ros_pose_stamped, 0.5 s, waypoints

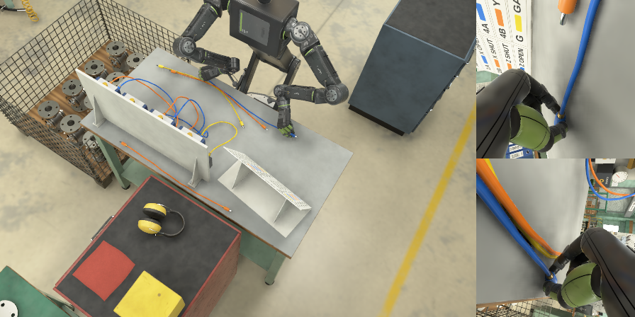R 230 -218 813, -27 -69 -67, 93 -37 1, 2, tips 15 34 124, 16 59 126, 6 44 69, -10 40 61, -21 40 55. L 292 372 812, -1 74 -67, -100 -2 0, 3, tips 15 -35 123, 16 -60 124, 7 -45 63, -10 -41 57, -22 -41 51. Base. Camera 1390 687 2550, -42 -23 -88, -54 84 3
right_pose: {position: {x: 0.2303, y: -0.2178, z: 0.8127}, orientation: {x: 0.758, y: 0.510, z: -0.335, w: 0.229}}
right_gripper: {position: 0.0025}
right_thumb: {thumb_x: 0.0150, thumb_y: 0.0339, thumb_z: 0.1244}
right_index: {index_x: 0.0156, index_y: 0.0591, index_z: 0.1260}
right_middle: {middle_x: 0.0065, middle_y: 0.0435, middle_z: 0.0685}
right_ring: {ring_x: -0.0098, ring_y: 0.0404, ring_z: 0.0608}
right_little: {little_x: -0.0209, little_y: 0.0401, little_z: 0.0548}
left_pose: {position: {x: 0.2922, y: 0.3722, z: 0.8124}, orientation: {x: -0.652, y: 0.640, z: 0.288, w: 0.286}}
left_gripper: {position: 0.0028}
left_thumb: {thumb_x: 0.0154, thumb_y: -0.0348, thumb_z: 0.1232}
left_index: {index_x: 0.0161, index_y: -0.0604, index_z: 0.1245}
left_middle: {middle_x: 0.0068, middle_y: -0.0447, middle_z: 0.0631}
left_ring: {ring_x: -0.0100, ring_y: -0.0414, ring_z: 0.0566}
left_little: {little_x: -0.0217, little_y: -0.0414, little_z: 0.0514}
base: {forward: 0.0000, left: 0.0000, turn_left: 0.000}

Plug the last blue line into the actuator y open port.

right_pose: {position: {x: 0.2129, y: -0.2112, z: 0.8294}, orientation: {x: 0.758, y: 0.510, z: -0.336, w: 0.228}}
right_gripper: {position: 0.0003}
right_thumb: {thumb_x: 0.0161, thumb_y: 0.0456, thumb_z: 0.1201}
right_index: {index_x: 0.0176, index_y: 0.0461, index_z: 0.1218}
right_middle: {middle_x: 0.0066, middle_y: 0.0436, middle_z: 0.0637}
right_ring: {ring_x: -0.0098, ring_y: 0.0413, ring_z: 0.0569}
right_little: {little_x: -0.0213, little_y: 0.0411, little_z: 0.0514}
left_pose: {position: {x: 0.2920, y: 0.3732, z: 0.8302}, orientation: {x: -0.648, y: 0.644, z: 0.287, w: 0.288}}
left_gripper: {position: 0.0000}
left_thumb: {thumb_x: 0.0164, thumb_y: -0.0417, thumb_z: 0.1209}
left_index: {index_x: 0.0171, index_y: -0.0526, index_z: 0.1222}
left_middle: {middle_x: 0.0068, middle_y: -0.0448, middle_z: 0.0633}
left_ring: {ring_x: -0.0105, ring_y: -0.0430, ring_z: 0.0558}
left_little: {little_x: -0.0214, little_y: -0.0415, little_z: 0.0513}
base: {forward: 0.0002, left: 0.0000, turn_left: 0.000}
